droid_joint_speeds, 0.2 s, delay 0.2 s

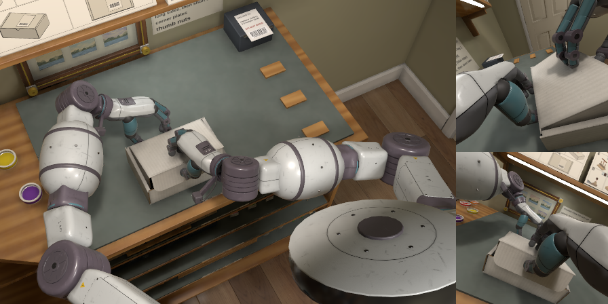R joints 74 30 -69 125 5 -84 79, 668 62 950, 35 20 -91, 93 1 36, 38, tips 22 30 153, 29 88 154, 5 88 154. L joints 86 26 -56 60 107 -80 -57, 810 80 883, -27 -21 -94, -13 97 -18, 46, tips 21 -24 153, 30 -90 155, 6 -91 154. Torso joints 462. Base. Camera -50 345 2261, 45 -26 -85, -46 -89 3

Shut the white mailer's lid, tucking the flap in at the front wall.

[0.05, -0.01, 0.08, 0.00, 0.28, -0.06, -0.07, 0.81, -0.001, -0.005, 0.000, 0.000, 0.000, 0.000, 0.000, 0.000, 0.000, 0.01, -0.02, 0.00, -0.03, 0.00, -0.01, -0.01, 0.75, 0.005, -0.001, -0.003, 0.000, 0.000, 0.000, 0.000, 0.000, 0.000, 0.000, 0.000, 0.000, 0.00]
